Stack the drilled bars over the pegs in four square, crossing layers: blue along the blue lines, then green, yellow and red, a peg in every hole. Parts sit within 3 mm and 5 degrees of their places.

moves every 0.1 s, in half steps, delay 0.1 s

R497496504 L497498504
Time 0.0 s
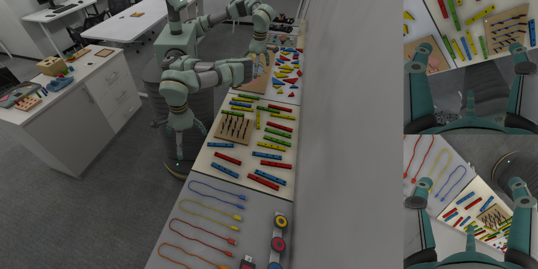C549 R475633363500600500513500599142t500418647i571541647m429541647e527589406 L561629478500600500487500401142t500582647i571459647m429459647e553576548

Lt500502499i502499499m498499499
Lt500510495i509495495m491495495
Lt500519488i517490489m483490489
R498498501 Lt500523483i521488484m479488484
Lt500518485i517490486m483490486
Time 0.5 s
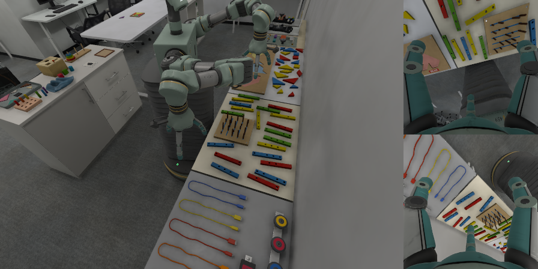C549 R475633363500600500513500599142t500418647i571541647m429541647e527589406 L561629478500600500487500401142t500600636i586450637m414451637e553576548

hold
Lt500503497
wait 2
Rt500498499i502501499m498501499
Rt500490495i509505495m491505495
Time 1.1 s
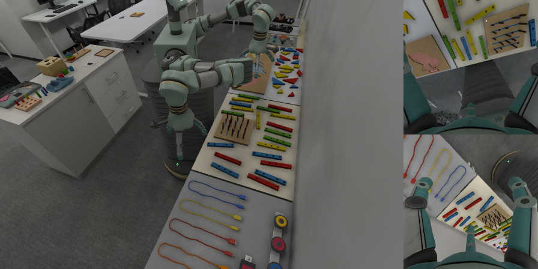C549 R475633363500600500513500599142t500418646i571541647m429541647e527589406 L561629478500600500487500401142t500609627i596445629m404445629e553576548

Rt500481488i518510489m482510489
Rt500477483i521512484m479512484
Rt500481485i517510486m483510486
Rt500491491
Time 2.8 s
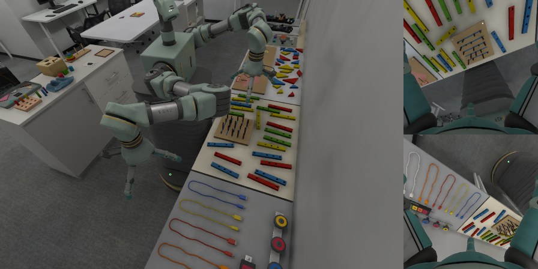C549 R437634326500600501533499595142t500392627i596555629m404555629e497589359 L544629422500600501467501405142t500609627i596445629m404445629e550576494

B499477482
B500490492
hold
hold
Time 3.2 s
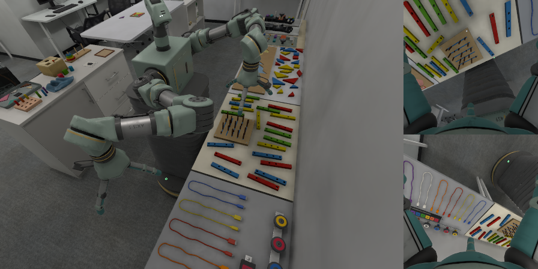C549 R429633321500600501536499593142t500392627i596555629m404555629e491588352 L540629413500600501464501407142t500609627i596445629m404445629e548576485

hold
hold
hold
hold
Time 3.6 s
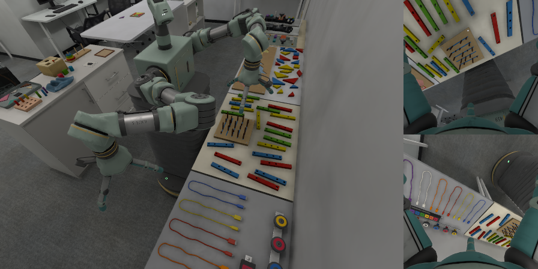C549 R430633322500600500536500593142t500392627i596555629m404555629e490589352 L540629414500600500464500407142t500609627i596445629m404445629e548576484

hold
hold
hold
hold
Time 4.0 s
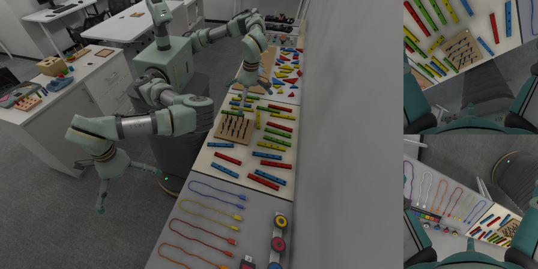C549 R430633322500600500536500593142t500392627i596555629m404555629e491589352 L540629414500600500464500407142t500609627i596445629m404445629e548576484

hold
hold
R499504503e503512501 L497504504e500510496
R500518504e504526503 L500518504e501524497
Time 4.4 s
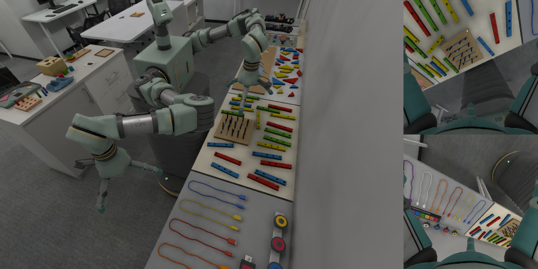C549 R430633321500600500536500593142t500392627i596555629m404555629e491589352 L540629414500600500464500407142t500609627i596445629m404445629e548576484

R500534504e504542503 L500536504e501540497
R499550503e504556500 L500552504e500552496
R499558503e503564498 L499558503e503558496
R497550504e502556499 L497550502e500554496
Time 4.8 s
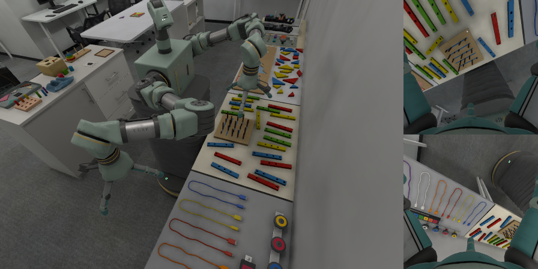C549 R430641322500600500536500593142t500392627i596555629m404555629e491598351 L540637414500600500464500407142t500609627i596445629m404445629e549584484

R497544504e503552501 L497544502e500550496
R497540504e503548501 L497542504e498548497
R497542504e503550501 L498542505e498548497
R499544503e503552501 L500544504e498550497
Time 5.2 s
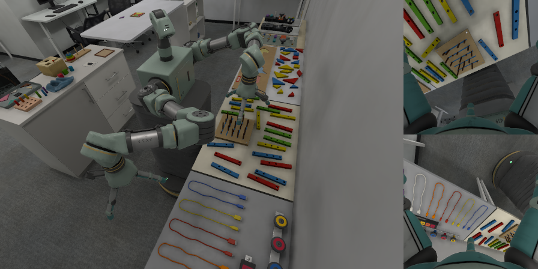C549 R430650322500600500536500593142t500392627i596555629m404555629e491607351 L540646414500600500464500407142t500609627i596445629m404445629e549593484

R499540503e501548502 L499540503e497548495
R499528503e502538503 L498530501e495538496
hold
hold
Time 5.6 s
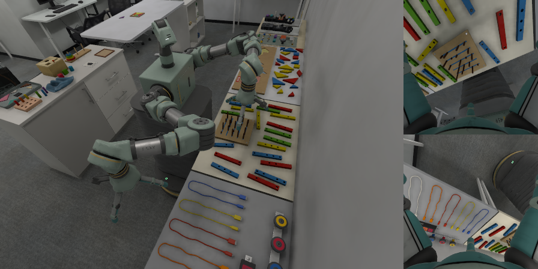C549 R430657322500600500536500593142t500392627i596555629m404555629e491613352 L540654414500600500464500407142t500609627i596445629m404445629e548600484

hold
hold
hold
hold
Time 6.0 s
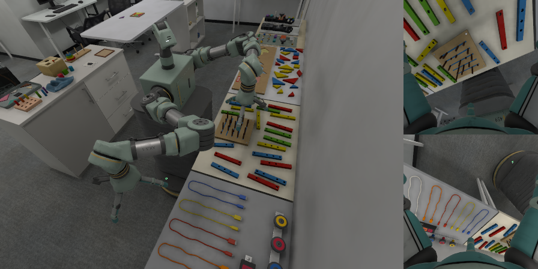C549 R430657322500600500536500593142t500392627i596555629m404555629e491613352 L540653414500600500464500407142t500609627i596445629m404445629e548600484

L491508500497498502500t500495504i495503504m505503504
L480520497490494503500
L464538493481490506500
L452554488473486509500t500495504i496502502m504502502
L441564485466484510500t500499501i500500499m500500499
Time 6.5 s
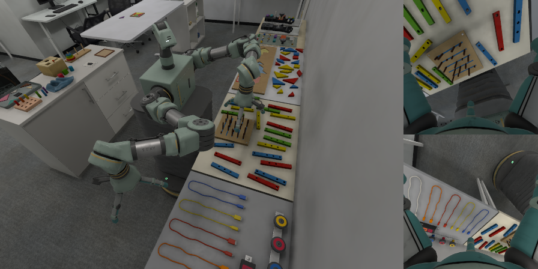C549 R430657322500600500536500593142t500392627i596555629m404555629e491613352 L536658413498600493468492405142t500604631i591447632m409447632e552607487

L435570482464482509500t500494504i495503504m505503504
L431572484462482510500t500499501i498501501m502501501
L431570484462482510500t500495503i494504505m506504505
L436564488465482508500t500501499i501500499m499500499e516600507
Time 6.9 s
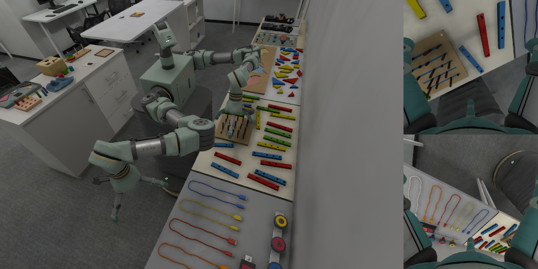C549 R430657322500600500536500593142t500392627i596555629m404555629e491613352 L524671408494595470480469407142t500600634i587450635m413450635e558625490

L443554488469484506500t500501500i501499499m499499499
L455540493477488504500t500502499i502499498
L469524494483492503500
L484510500
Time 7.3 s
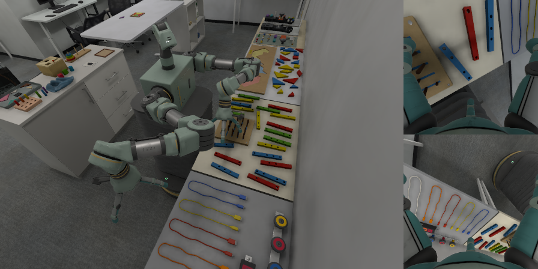C549 R430657322500600500536500593142t500392627i596555629m404555629e491613352 L515681405495588453489452413142t500601634i587450634m413449634e559637490

hold
L497498504
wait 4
L497496504
hold
hold
hold
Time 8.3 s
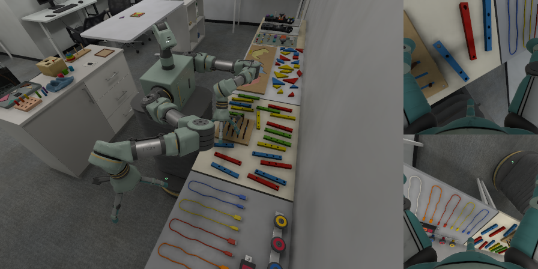C549 R430657322500600500536500593142t500392627i596555629m404555629e491613352 L513682405495587451491450414142t500601634i587450634m413449634e559638490

L498506492498500501500
L496516481
L494540469
L493558467
L495566475
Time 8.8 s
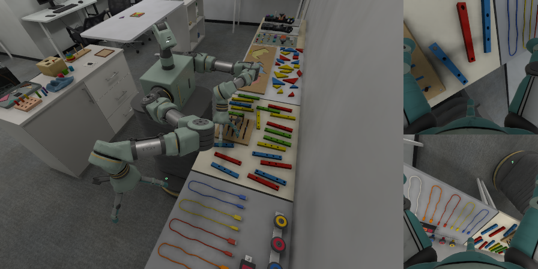C549 R430657322500600500536500593142t500392627i596555629m404555629e491613352 L513686401494587450491450414142t500601634i587450634m413449634e557643486

L496560489
R499496503 L499544498
L499528503
L499514503
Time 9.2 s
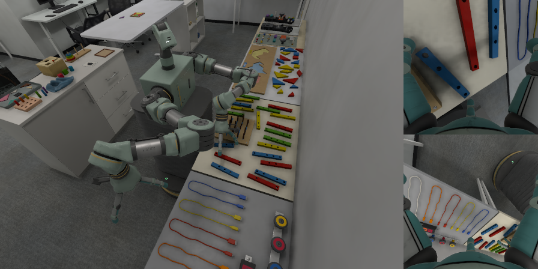C549 R430657322500600500536500593142t500392627i596555629m404555629e491613352 L512698398494586450491450414142t500601634i587450634m413449634e556650485

hold
hold
hold
Lt500496504i496502504m503502503
L498496505t500488509i489506509m510506508
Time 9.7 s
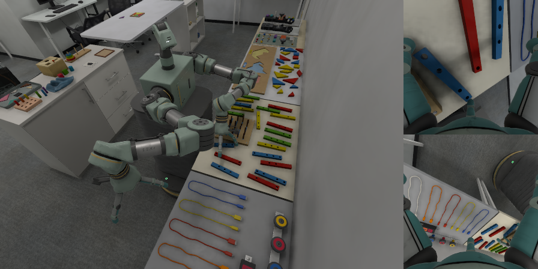C549 R430657322500600500536500593142t500392627i596555629m404555629e491613352 L512698398494587450491450414142t500600635i587450635m413449635e556650485

L499496507t500487509
Lt500486508i488507508m512507508
L500498504t500489505i499500500m501500500
L500498504t500492503
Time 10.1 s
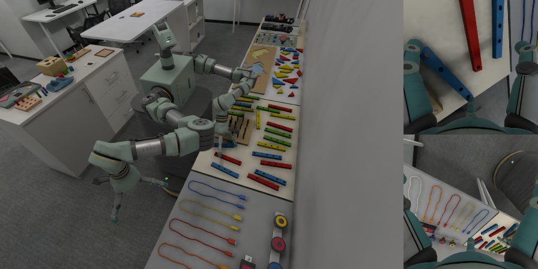C549 R430657322500600500536500593142t500392627i596555629m404555629e491613352 L512698399494586450491450414142t500585645i581455641m418455640e557650486

Lt500499500i496500502m504500502
Lt500505497i490504505m509504505
Lt500502499i486507507m513507507
Lt500498500i484508507m515507507
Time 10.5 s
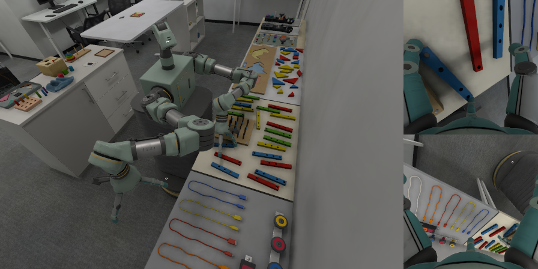C549 R430657322500600500536500593142t500392627i596555629m404555629e491613352 L513698399494587450491450414142t500584644i580456641m418456640e557650486

Lm515506507
Lt500498501
Li485504506
L497488504
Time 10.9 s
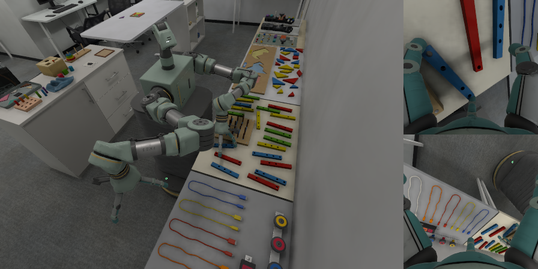C549 R430657322500600500536500593142t500392627i596555629m404555629e491613352 L513698399494586450491450414142t500581646i580459642m419458641e557650486

L497474504m515503506
L500446504500498500500i485503506
L502418508500494500500
L506402515500486500500
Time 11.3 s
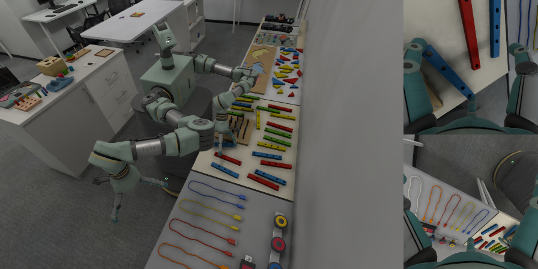C549 R430657322500600500536500593142t500392627i596555629m404555629e491613352 L513693400495587450492450414142t500581646i580460642m419459641e557645486

L510406526500474500500
L516424537500464500500
L517446543500458500500
L521466546500456500500
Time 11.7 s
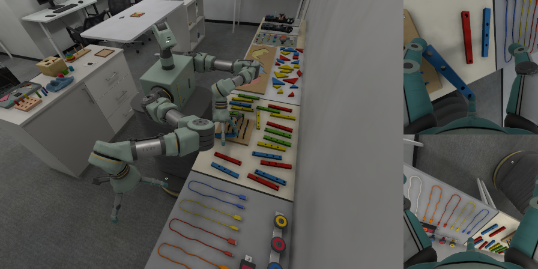C549 R430657322500600500536500593142t500392627i596555629m404555629e491613352 L516676405505586450510450414142t500581646i580460642m419459641e558633488

L521480546502456499500
L522488547503456501500
L519492549503456501500
L519496549500456500500
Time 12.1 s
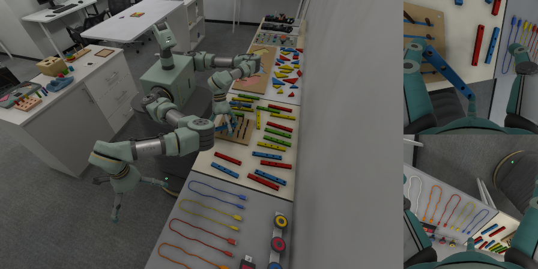C549 R430657322500600500536500593142t500392627i596555629m404555629e491613352 L520673414518587454534451420142t500581646i580460642m419459641e559627490

L519498549500456500500
L520498551500456500500
L518498552503454501500
L516500553503454501500
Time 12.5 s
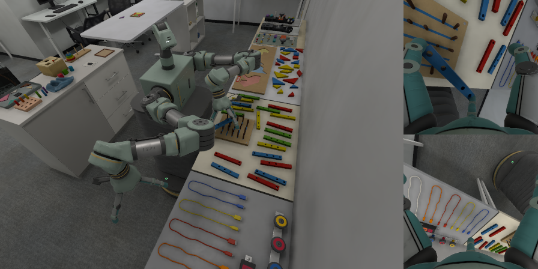C549 R430657322500600500536500593142t500392627i596555629m404555629e491613352 L524673422529587460552451431142t500581646i580460642m419459641e559624492

L516502553503456501500
L515504556500456500500
L515504556500456500500
L513504552500458500500
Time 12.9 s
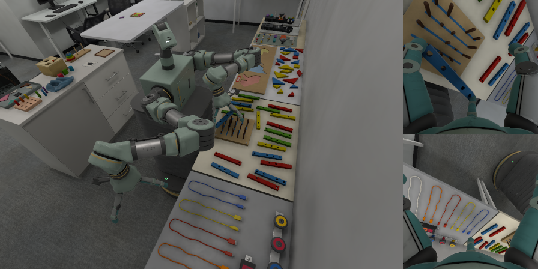C549 R430657322500600500536500593142t500392627i596555629m404555629e491613352 L527674432539587470570451448142t500581646i580460642m419459641e559621493

L511506549503462501500e498484505
L510508542503468501500e499486507
L507506533500476500500
L503506521500484500500
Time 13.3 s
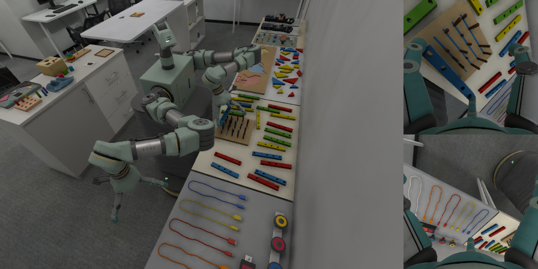C549 R430657322500600500536500593142t500392627i596555629m404555629e491613352 L530676440544588481581452465142t500581646i580460642m419459641e559619495

hold
hold
hold
hold
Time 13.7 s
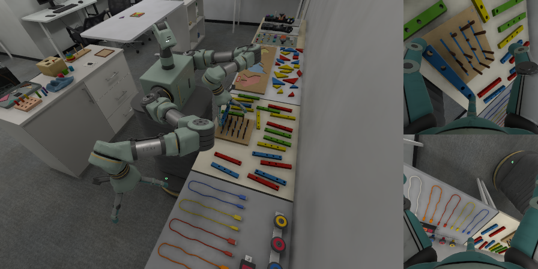C549 R430657322500600500536500593142t500392627i596555629m404555629e491613352 L530677442545588483582452469142t500581646i580460642m419459641e558619494

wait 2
L501508502499502503500
L502520503500502504500
L502526503500500504500
L499524503
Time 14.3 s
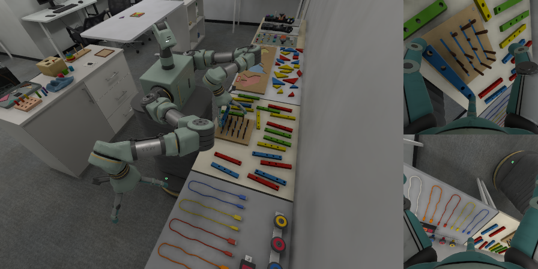C549 R430657322500600500536500593142t500392627i596555629m404555629e491613352 L530680442543589483583454469142t500581646i580460642m419459641e559622495

L498528501e504514500
L498536501e500508496
L499548503e503520496
L497554504e504524495
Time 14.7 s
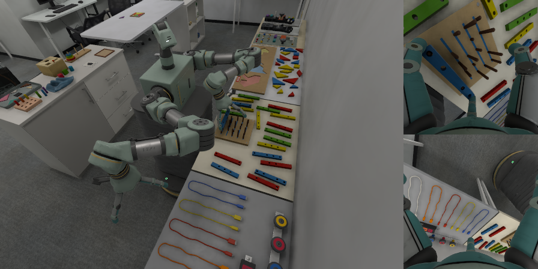C549 R430657322500600500536500593142t500392627i596555629m404555629e491613352 L531688442543589483583454469142t500581646i580460642m419459641e560624494

L497550504e501520493
L499540503e499512494
L499522503
hold
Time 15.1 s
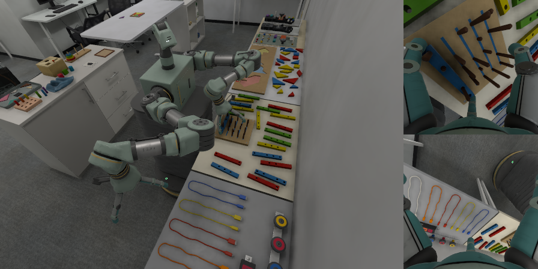C549 R430657322500600500536500593142t500392627i596555629m404555629e491613352 L531695442543589483583454469142t500581646i580460642m419459641e559627493

hold
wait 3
Li486505506m514505506
L501498502t500503499i489503505m511503505
Lt500511494i499497500m502498500
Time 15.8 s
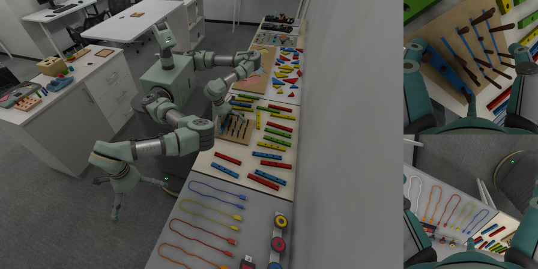C549 R430657322500600500536500593142t500392627i596555629m404555629e491613352 L531695442543589483583454469142t500581646i580460642m419459641e559627493

L503498501t500518490i507492494m495493495
L503498501t500516490i508491492m493492493
L503496501t500510493i507491492m494492493
L501482502i503495496m497495496
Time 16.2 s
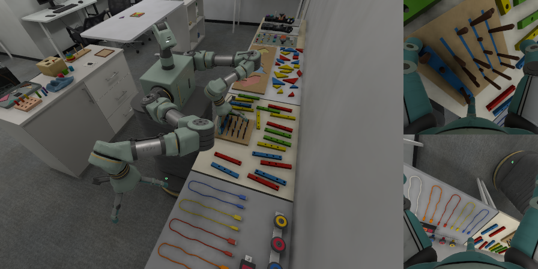C549 R430657322500600500536500593142t500392627i596555629m404555629e491613352 L531695442543589483583454469142t500599636i586453636m414453636e560627494

L499462503m499498499
L499434503
L499416503500502500500
L509420504500506500500
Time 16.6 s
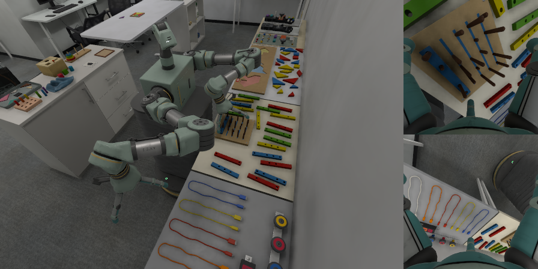C549 R430657322500600500536500593142t500392627i596555629m404555629e491613352 L531687442543589483583454469142t500601634i588449634m412449634e559620496

L521436509500514500500
L539458517500526500500
L553472525499536498500
L559484531499542498500
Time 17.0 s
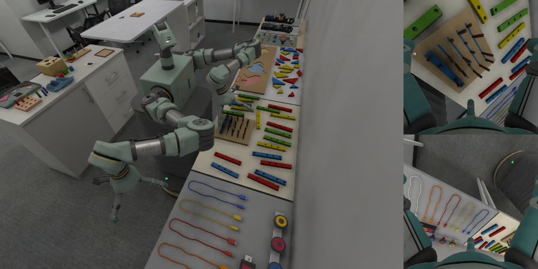C549 R430657322500600500536500593142t500392627i596555629m404555629e491613352 L536676443541589479579454460142t500601634i588449634m412449634e561615509

L558488534499544498500
L552492535499546498500
L547494538499546498500
L541496541499546498500
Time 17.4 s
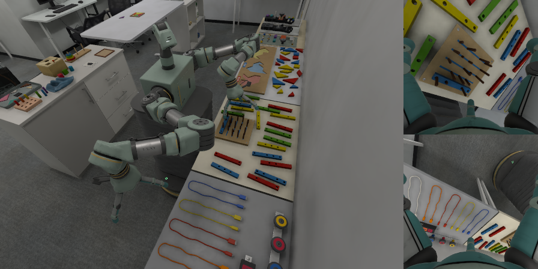C549 R430657322500600500536500593142t500392627i596555629m404555629e491613352 L546675449534588468564453439142t500601634i588449634m412449634e562619531

L536498544499546498500
L531498547499546498500
L525498548497546499500
L520498551497546499500
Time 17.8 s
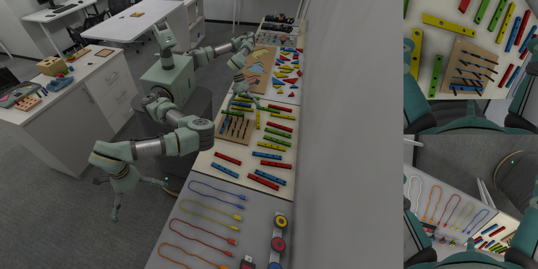C549 R430657322500600500536500593142t500392627i596555629m404555629e491613352 L553675456523588459544453424142t500601634i588449634m412449634e559624550

L514500554497546499500
L510500559499546498500
L506502559499546498500
L500502562500544500500
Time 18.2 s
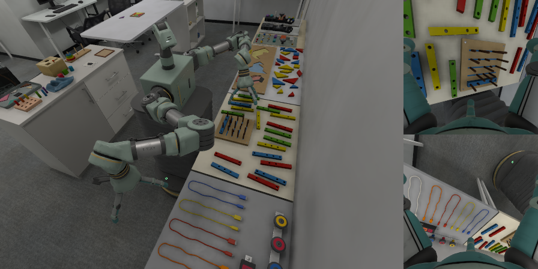C549 R430657322500600500536500593142t500392627i596555629m404555629e491613352 L555675466511587453520451415142t500601634i588449634m412449634e552628565

L495506565500546500500
L490508568500546500500
L486512570497546499500
L484516569497542499500
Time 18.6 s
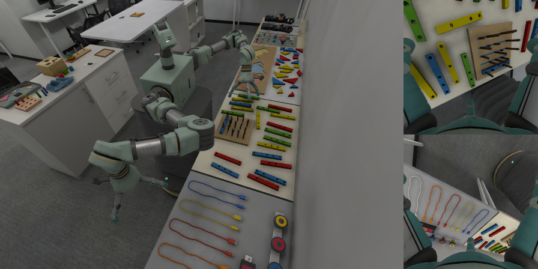C549 R430657322500600500536500593142t500392627i596555629m404555629e491613352 L554676477497587451494451413142t500601634i588449634m412449634e545631577

L482520563498538501500
L483520551500530500500
L486518536500522500500
L490512519
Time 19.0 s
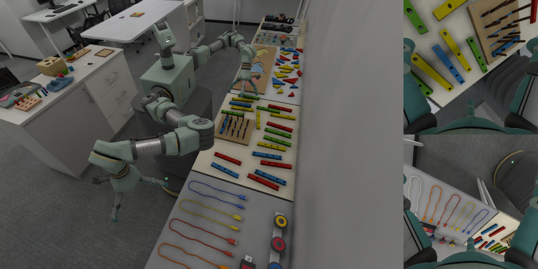C549 R430657322500600500536500593142t500392627i596555629m404555629e491613352 L551680488486586452475450417142t500601634i588449634m412449634e539634584

L495504507
hold
hold
hold
hold
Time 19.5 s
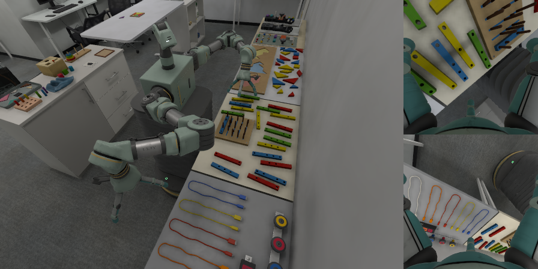C549 R430657322500600500536500593142t500392627i596555629m404555629e491614352 L550681490484587452473450418142t500601634i588449634m412449634e538634585

L499498498
hold
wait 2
L495506491e508496491
L492518482500502500500
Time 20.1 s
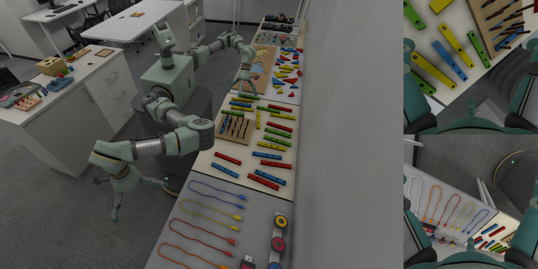C549 R430657322500600500536500593142t500392627i596555629m404555629e491613352 L550681489484587452473450418142t500601634i588449634m412449634e539634584

L491540471
L490560469
L492568477
L494562490
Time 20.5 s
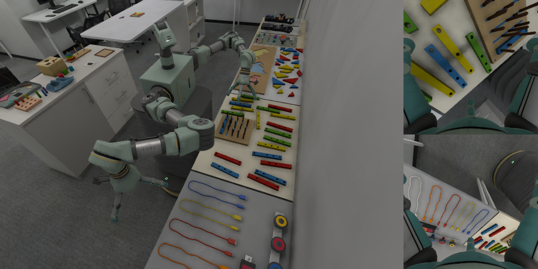C549 R430657322500600500536500593142t500392627i596555629m404555629e491613352 L549690484484587453472450418142t500601634i588449634m412449634e543637580

L496546497
L498528501
L498512501
hold
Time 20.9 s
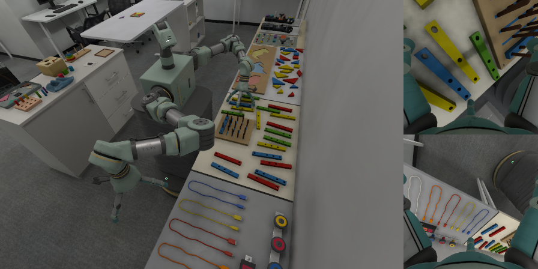C549 R430657322500600500536500593142t500392627i596555629m404555629e491613352 L549698483484587453472450418142t500601634i588449634m412449634e543640580

L498500501502500499500
hold
hold
L499496503t500496503i496502503m503502502
